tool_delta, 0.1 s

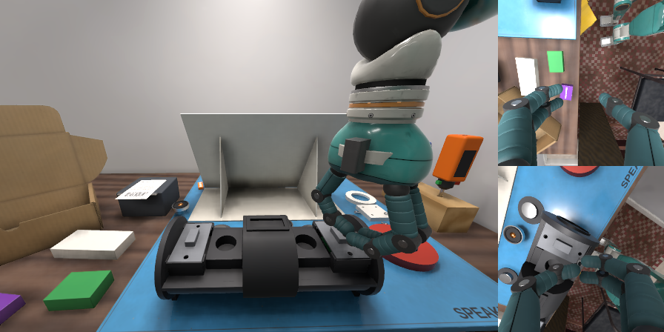R 133 159 175, 1 100 -1, 54 -1 -84, 0, tips 0 -9 129, 12 8 130, -12 5 129. L -297 100 112, 0 100 0, 1 0 -100, 53, tips 0 36 146, 12 -35 146, -12 -34 147. Base. Head -9 19. Camera 1085, 0 32 95, 100 0 0

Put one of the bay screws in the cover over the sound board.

R499499510t500502498i500497498m500500500 L500500500500500500501t500500500i500501500m500500500
